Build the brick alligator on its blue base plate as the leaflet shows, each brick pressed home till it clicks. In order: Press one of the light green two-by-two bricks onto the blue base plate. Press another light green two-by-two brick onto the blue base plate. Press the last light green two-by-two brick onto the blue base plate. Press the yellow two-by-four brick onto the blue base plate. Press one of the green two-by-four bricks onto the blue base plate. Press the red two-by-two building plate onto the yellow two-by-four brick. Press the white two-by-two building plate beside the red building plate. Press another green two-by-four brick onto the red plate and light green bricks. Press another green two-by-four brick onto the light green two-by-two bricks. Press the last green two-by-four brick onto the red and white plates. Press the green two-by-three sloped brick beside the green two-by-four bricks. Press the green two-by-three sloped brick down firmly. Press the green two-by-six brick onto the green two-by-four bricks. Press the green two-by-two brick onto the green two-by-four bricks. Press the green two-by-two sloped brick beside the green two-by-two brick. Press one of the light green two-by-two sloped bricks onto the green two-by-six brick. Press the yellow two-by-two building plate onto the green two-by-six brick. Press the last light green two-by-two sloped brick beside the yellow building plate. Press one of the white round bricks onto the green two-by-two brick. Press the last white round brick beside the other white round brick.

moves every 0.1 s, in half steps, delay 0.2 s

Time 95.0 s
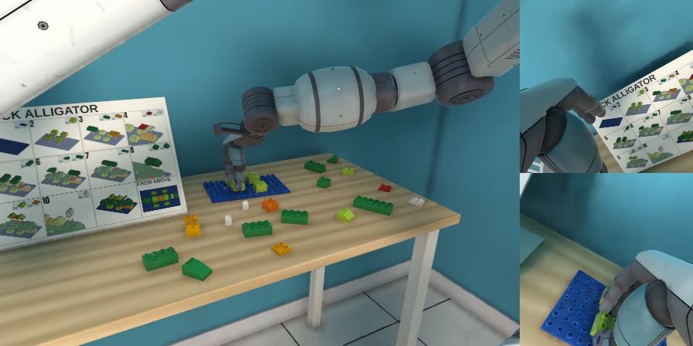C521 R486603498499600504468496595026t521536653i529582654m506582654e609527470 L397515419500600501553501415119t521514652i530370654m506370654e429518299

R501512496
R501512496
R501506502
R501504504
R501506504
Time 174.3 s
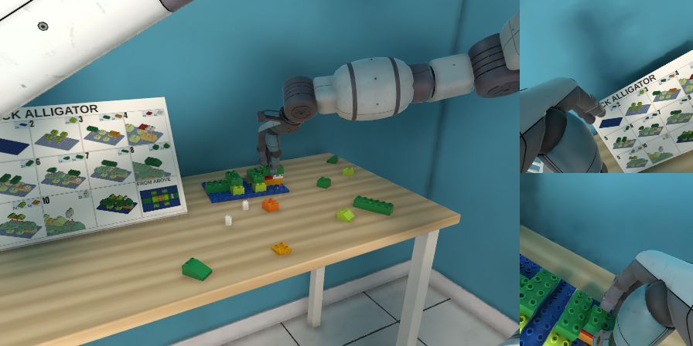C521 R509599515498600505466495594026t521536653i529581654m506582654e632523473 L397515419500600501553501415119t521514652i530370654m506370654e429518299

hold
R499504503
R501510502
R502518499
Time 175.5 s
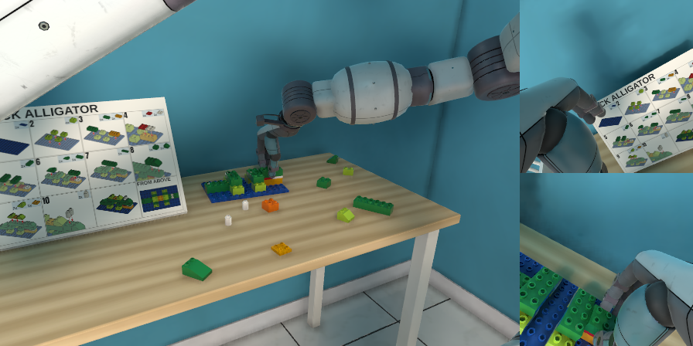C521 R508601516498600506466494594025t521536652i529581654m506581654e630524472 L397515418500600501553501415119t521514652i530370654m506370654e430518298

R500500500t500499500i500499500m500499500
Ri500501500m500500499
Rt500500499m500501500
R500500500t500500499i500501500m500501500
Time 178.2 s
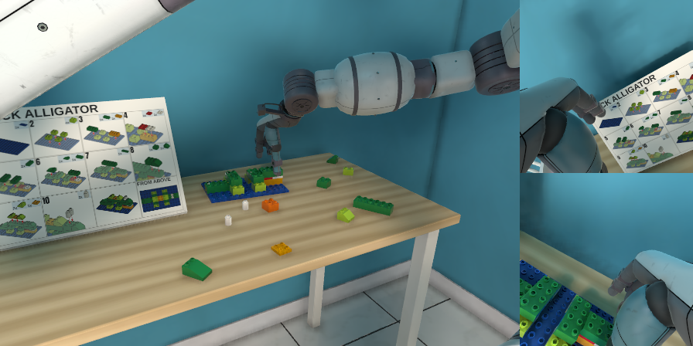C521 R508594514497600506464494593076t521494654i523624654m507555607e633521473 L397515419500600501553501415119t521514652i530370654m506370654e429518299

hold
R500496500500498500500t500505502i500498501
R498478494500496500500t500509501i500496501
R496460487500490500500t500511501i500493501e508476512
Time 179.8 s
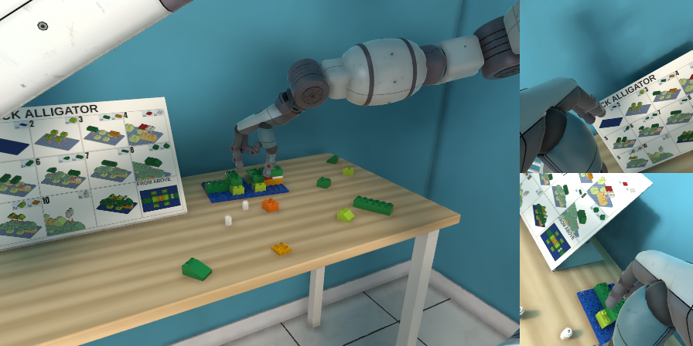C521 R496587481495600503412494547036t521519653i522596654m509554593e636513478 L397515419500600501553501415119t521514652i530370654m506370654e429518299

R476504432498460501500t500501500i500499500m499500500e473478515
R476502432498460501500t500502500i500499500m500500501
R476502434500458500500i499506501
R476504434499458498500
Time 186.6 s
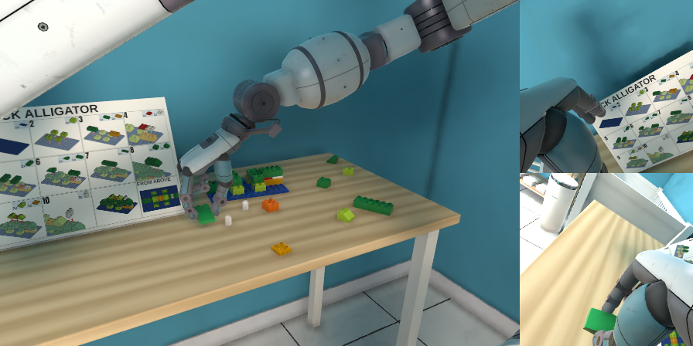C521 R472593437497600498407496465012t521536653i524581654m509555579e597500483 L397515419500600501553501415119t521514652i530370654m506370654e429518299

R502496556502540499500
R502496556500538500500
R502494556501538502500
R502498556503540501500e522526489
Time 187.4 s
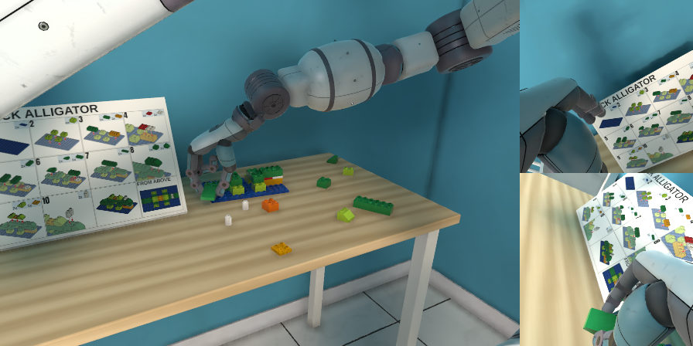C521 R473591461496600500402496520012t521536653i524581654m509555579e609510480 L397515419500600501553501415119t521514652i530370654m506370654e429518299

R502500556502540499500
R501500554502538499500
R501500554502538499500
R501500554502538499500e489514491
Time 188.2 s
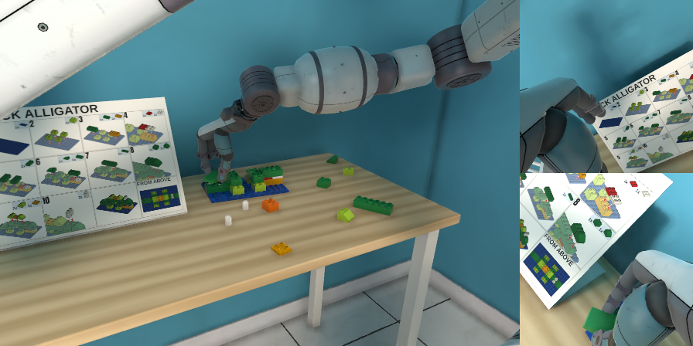C521 R474591484497600502428497569013t523535653i523581654m509556578e609519475 L397515419500600501553501415119t521514652i530370654m506370654e429518299

R501506554502538499500t502525492
R501506554502540499500
R500510552502538499500
R499520536499528498500
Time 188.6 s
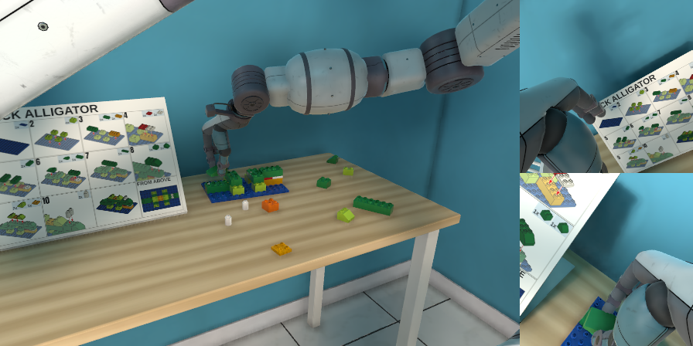C521 R474592496497600503449496586013t523535653i523581654m509556578e604521473 L397515419500600501553501415119t521514652i530370654m506370654e429518299

R499524521501516497500
R498520507502508499500
R501510502
R500502500
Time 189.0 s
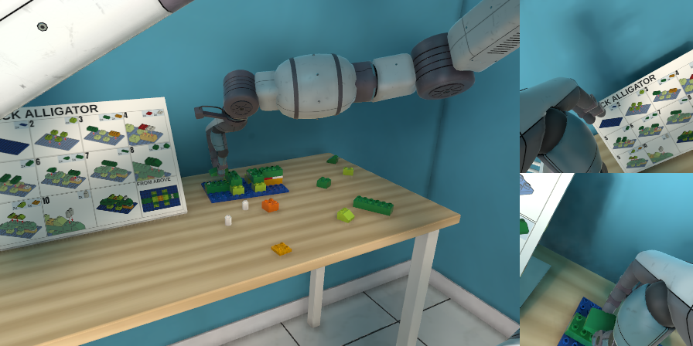C521 R474596503499600503465497594013t522535653i523581654m509556578e599523470 L397515419500600501553501415119t521514652i530370654m506370654e429518299

hold
hold
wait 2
R500506500503500497500
R501512502506500494500
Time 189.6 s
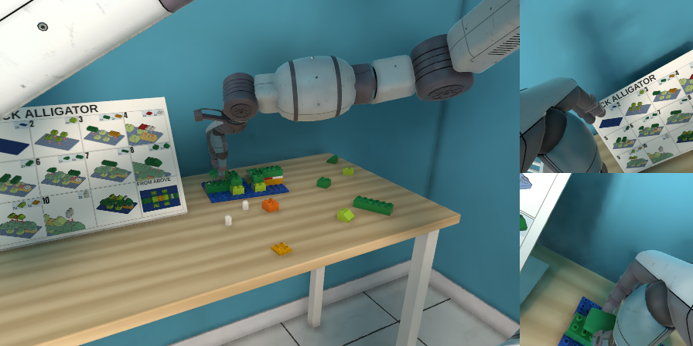C521 R474596503499600504466496594013t522535653i523581654m509556578e598524470 L397515419500600501553501415119t521514652i530370654m506370654e429518299

R501518502e487498500
R500518500
R500518500
R502516499
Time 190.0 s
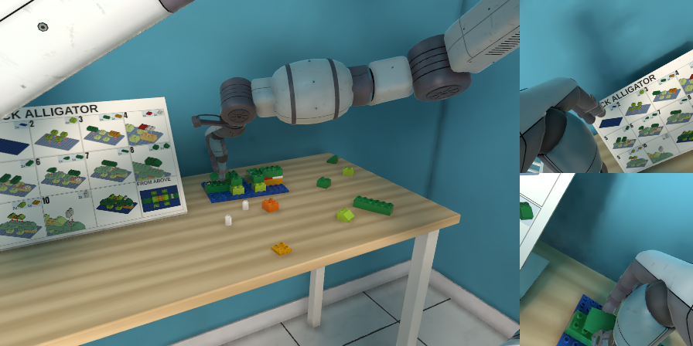C521 R474599503501600507466494594013t522535653i523581654m509556578e596524469 L397515419500600501553501415119t521514652i530370654m506370654e429518299

R503510501
R500506500
R500504500
R501504497
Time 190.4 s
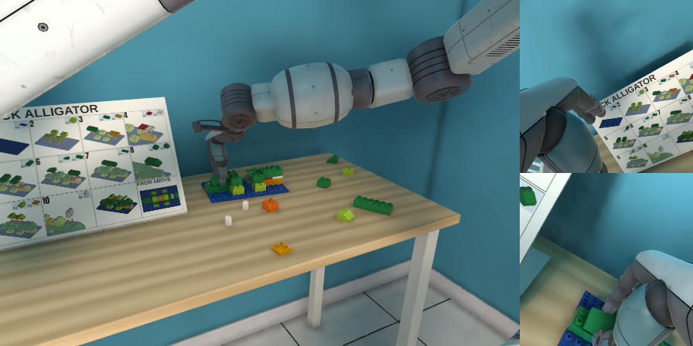C521 R474601503501600506466494594013t522535653i523581654m509556578e596525469 L397515419500600501553501415119t521514652i530370654m506370654e429518299

R504504499
R504504501
R503502503
R502504506
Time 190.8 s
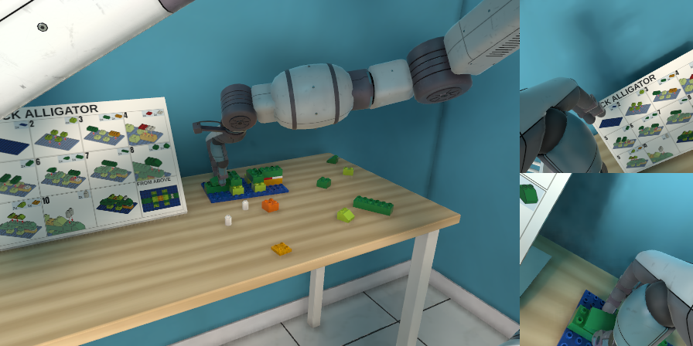C521 R474602503501600506466494594013t522535653i523581654m509556578e596525468 L397515419500600501553501415119t521514652i530370654m506370654e429518299

R499504504
R497504503
R497504499
R499504498
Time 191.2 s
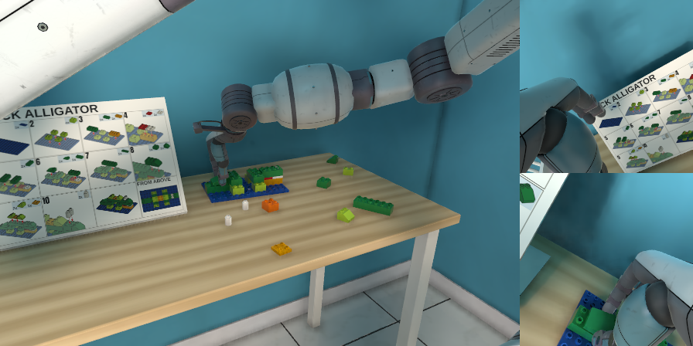C521 R474602504501600506466494594013t522535653i523581654m509556578e596525469 L397515419500600501553501415119t521514652i530370654m506370654e429518299

hold
R502506499
R502512499
R502518499
R500528500
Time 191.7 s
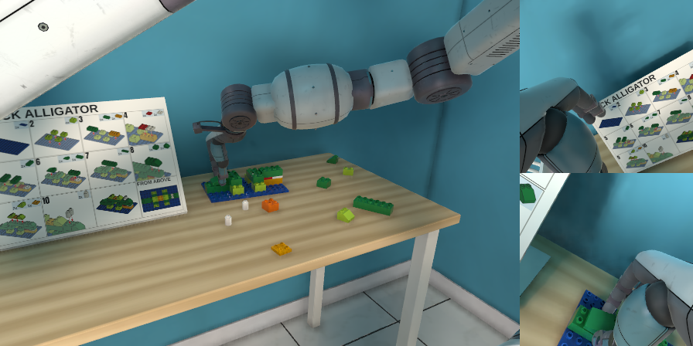C521 R474602504501600507466494594013t522536653i523581654m509556578e596526468 L397515419500600501553501415119t521514652i530370654m506370654e429518299

R500536500499500498500
R502532499
Rt502524493
hold
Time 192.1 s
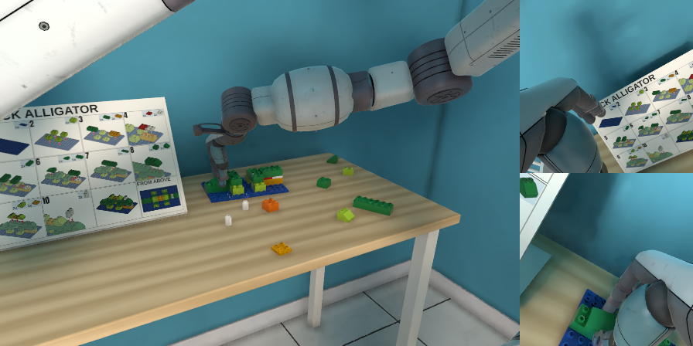C521 R474603504501600507466494594013t522536652i523581654m509556578e596526468 L397515418500600501553501415119t521514652i530370654m506370654e429518299

hold
R500514500t502518496i503481495
R502500499500500500500t501506499i501493499e504494505
R500498500t500499500i500499500
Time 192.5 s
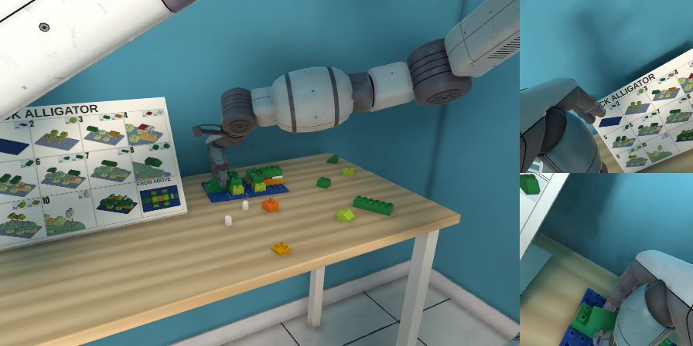C521 R474604503501600507466494594012t521537652i523582654m509556578e596527467 L397515418500600501553500415119t521514652i530370654m506370654e429518299

Ri500500499
Rt500500499
Rt500500499i500501500
Rt500498500i499502500
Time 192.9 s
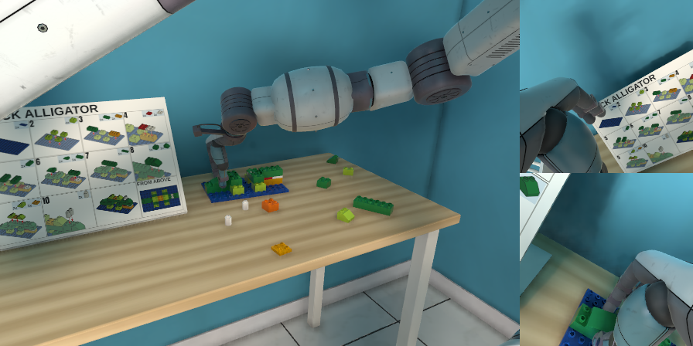C521 R474604503501600507466494594015t521534653i523583655m509556578e596526468 L397515419500600501553501415119t521514652i530370654m506370654e429518299

R500498500i500502500
R502496499
R502492499t501498500m500499503
R503482501498500501500t501498500m500498508
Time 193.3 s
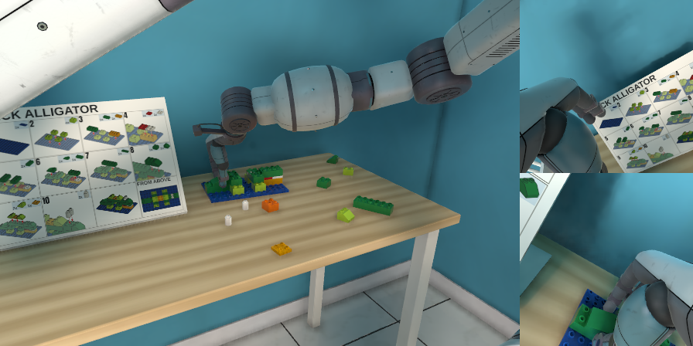C521 R474603503501600507466494594018t521533652i523585654m509556578e596526468 L397515419500600501553501415119t521514652i530370654m506370654e429518299

R501472502497500503500t500497501m500498509
R501468504495500504500i500501501m500499509
R503472501495500504500m500500506
R503484501496500501500m500500503
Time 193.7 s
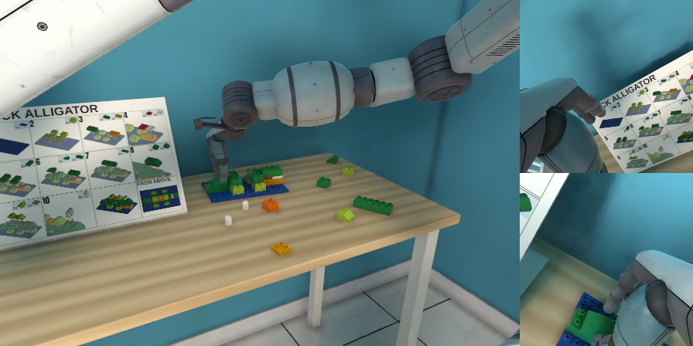C521 R474599504500600506466494594020t521530653i523586654m509554586e597524469 L397515419500600501553501415119t521514652i530370654m506370654e429518299

Rm500501502
R500500500
hold
Rt500502500i500496500m500500501
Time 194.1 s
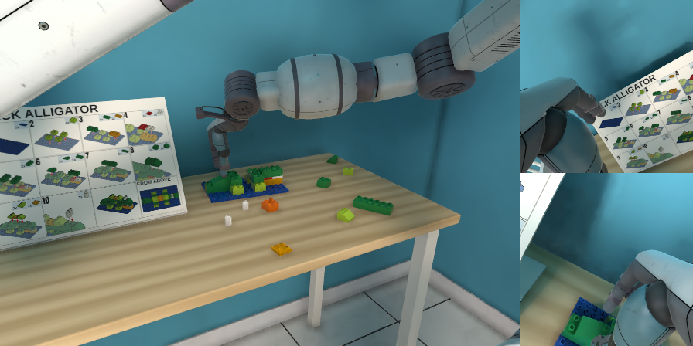C521 R475595504498600504466496594021t521529653i523587655m509554591e599523470 L397515419500600501553501415119t521514652i530370654m506370654e429518299

Rt500506500i500493500
Ri500493500
Rt500505500i501493500
Rt500504500i501493500
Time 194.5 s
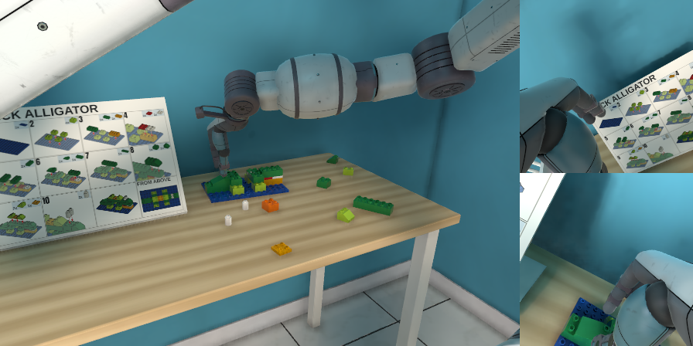C521 R475595504499600504466496594018t521531653i523584655m509554593e599523471 L397515419500600501553501415119t521514652i530370654m506370654e429518299

Rt500504500i501493500
Rt500505500i501493500
Rt500505500i501493500
Rt500505500i501493500
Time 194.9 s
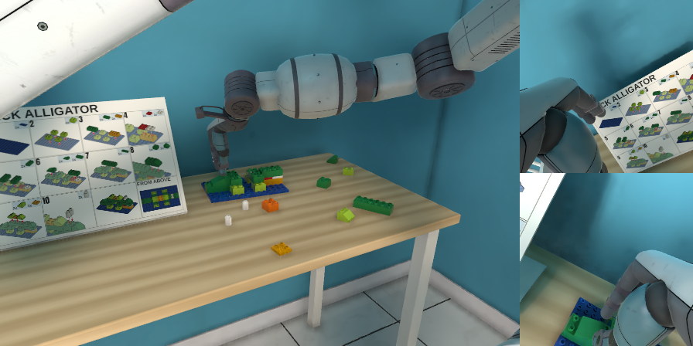C521 R475595504499600504466496594007t521537653i524575656m509554593e599523470 L397515419500600501553501415119t521514652i530370654m506370654e429518299

Rt500505500i501494500
Rt500505500
Rt500505500
R500502500t500505500
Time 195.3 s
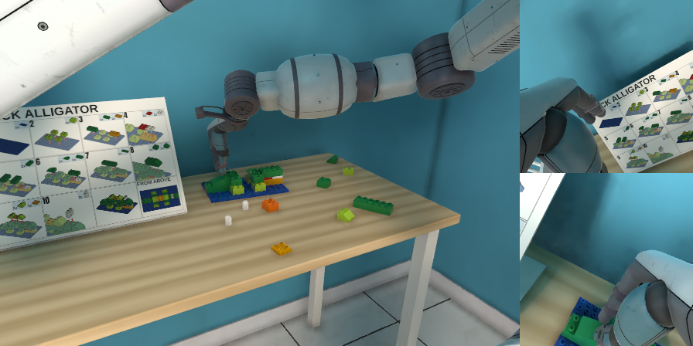C521 R475595504499600504466496594000t522543653i525567656m509554593e599523470 L397515419500600501553501415119t521514652i530370654m506370654e429518299

R500506500t500506500
R500508500t500504499i500496499
R500510500t501512496i502487496m500500497
R500510500t500505498i500494498m500499496
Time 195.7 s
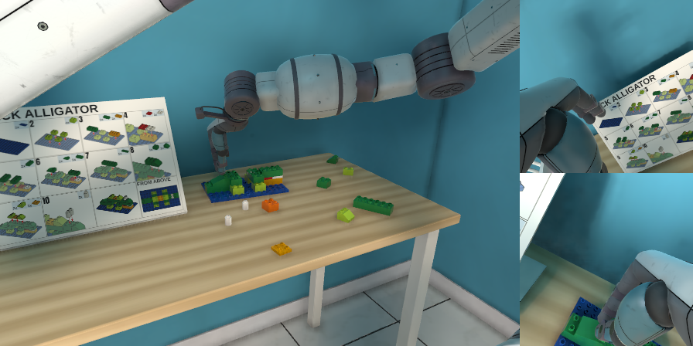C521 R475595504499600504466496594000t522548654i525566655m509554593e599524470 L397515419500600501553501415119t521514652i530370654m506370654e429518299

R500514500t500502499i500498499m500499496
R500520500t500502499i500501500m500500498
R500526500t500503499m500501501e495504497
R500534500t501505499i500501500m500501502
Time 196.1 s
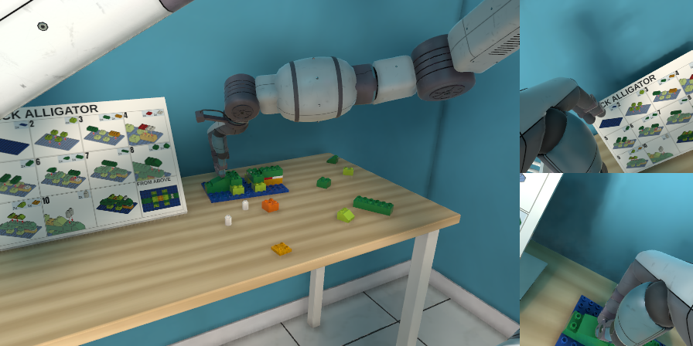C521 R475597504499600504466496594000t521547654i525563655m509554589e599524470 L397515419500600501553501415119t521514652i530370654m506370654e429518299

R502536499t502508498i501497499
Rt503511497i501494498m500500499
Rt503508497i501496498m500500498
Rt503508497i501495498m500500497
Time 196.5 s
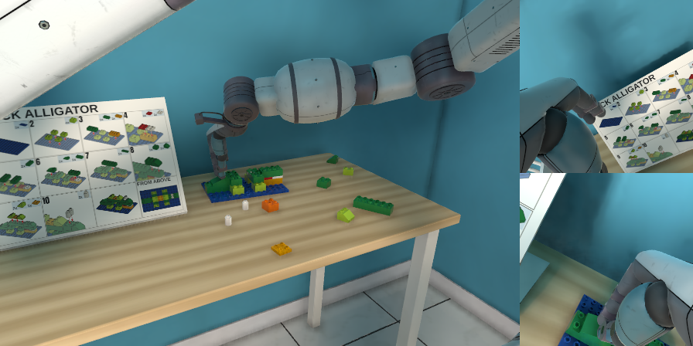C521 R474598503498600504466496594000t518549653i526563655m509554590e597524469 L397515418500600501553501415119t521514652i530370654m506370654e430518298

Rt504510497i502493497
R504516507t505517494i503486494m500500497
R504498507t505518493i503485493m500500496
R502488506i502487494m500500496
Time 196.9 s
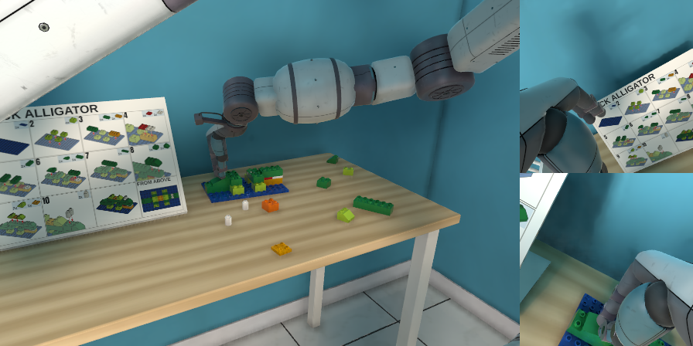C521 R474599503499600503466497594000t518549652i527562654m509555587e597524469 L397515418500600501553501415119t521514652i530370654m506370654e430518298

R499482504t502517493i499489494m500500496
Rt503510496i496494497m500500496
Rt503499500i495504501m500500496
R501502497t502491503i495510503m500500497
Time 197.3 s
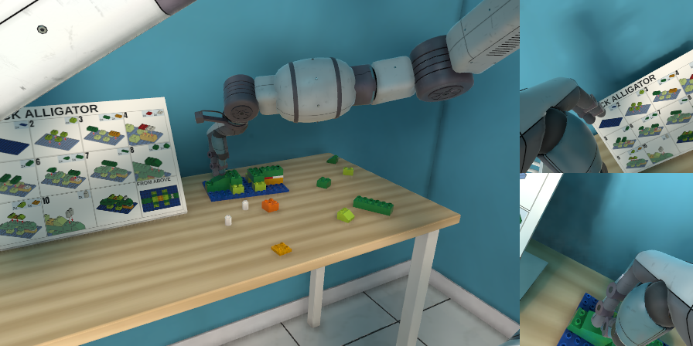C521 R474597504499600503466496594000t518558649i534555652m509555583e599524470 L397515420500600501553501415119t521514652i530370654m506370654e429518299

R500502500m500501499
Rm500500503
Rt504493502i500506502m500500504
Rt504493502m500500504
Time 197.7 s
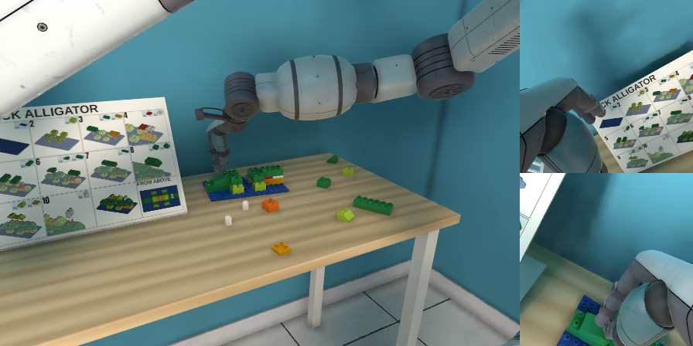C521 R475596504499600504466496594000t514556649i528560653m509555579e599524470 L397515419500600501553501415119t521514652i530370654m506370654e429518299

R501504497m500500503
Rt503506498i501493498m500500503
Rt502492502i499502501m500499510
Rt501494502
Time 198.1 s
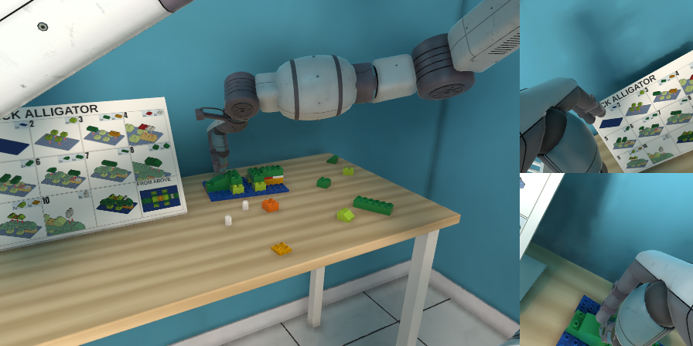C521 R475596504499600504466496594000t518549650i528566655m509555583e599524470 L397515419500600501553501415119t521514652i530370654m506370654e429518299

Ri498503501
R499500498t501495501i498509500
R499492498t501493501i498511500
R499488496t501491501i497513500
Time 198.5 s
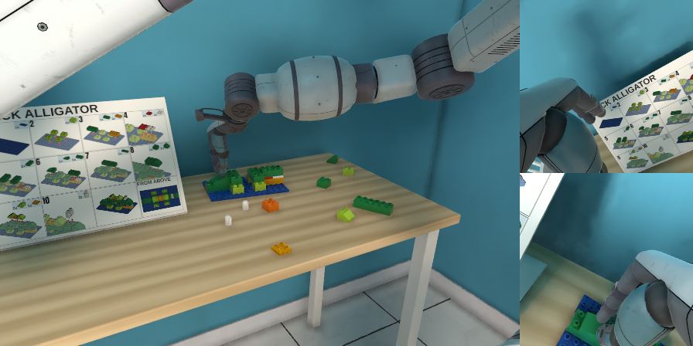C521 R475596504499600504466496594000t519545652i527568656m509554593e599524470 L397515419500600501553501415119t521514652i530370654m506370654e429518299

R499492498t501490500i498511499
Rt501490500i498510499
Rt500490500i498510499
Rt500491500i498509500
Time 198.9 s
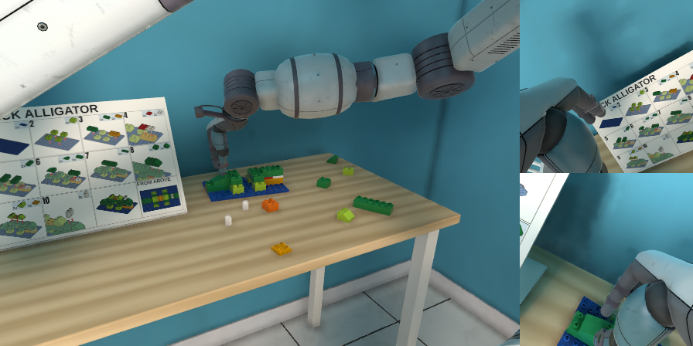C521 R474594503499600504466496594012t520535653i524581656m509554593e599524470 L397515419500600501553501415119t521514652i530370654m506370654e429518299

hold
Rt501497500i499502500
hold
hold
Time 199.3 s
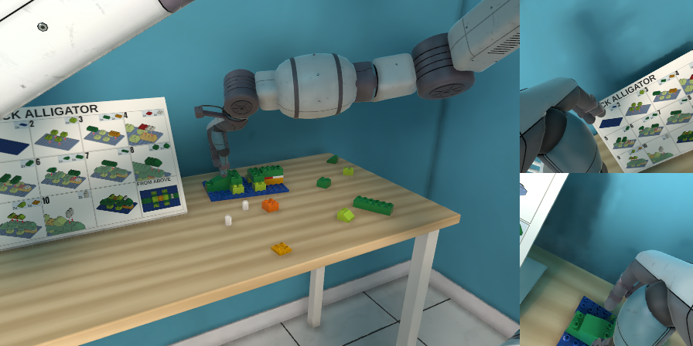C521 R474594503499600504466496594029t521524653i522592655m509554593e599524470 L397515419500600501553501415119t521514652i530370654m506370654e429518299

hold
hold
hold
R498500501
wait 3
R502502508500502500500
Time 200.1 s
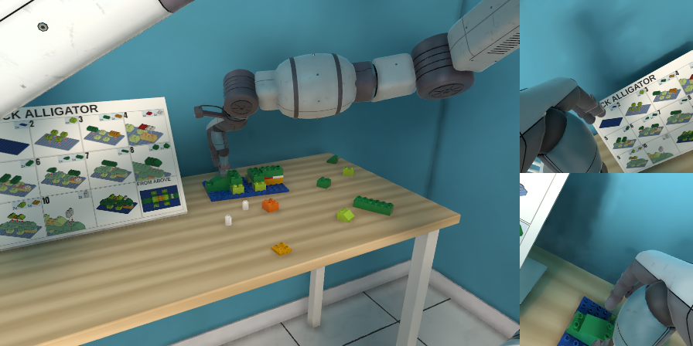C521 R474594504499600504466496594030t521523653i522592655m509554593e599524470 L397515419500600501553501415119t521514652i530370654m506370654e429518299

R504506513500504500500
R504506511500504500500e497494503
hold
hold
R500500500
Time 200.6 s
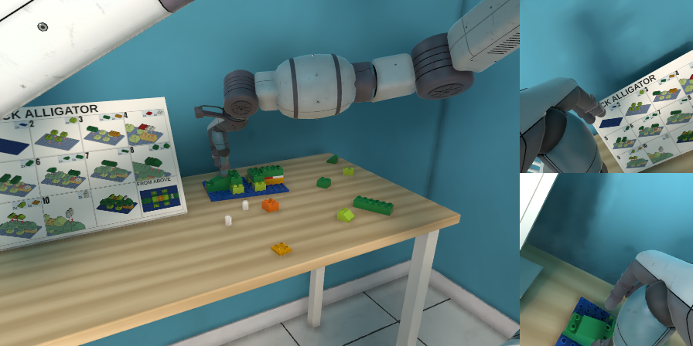C521 R475595505499600504468496595030t521523653i522592655m509554593e598523470 L397515419500600501553501415119t521514652i530370654m506370654e429518299

Rt500502500i500498500
Rt500505500i501495500
Ri501495500
Rt500504500i501495500
Rt500503500i500495500
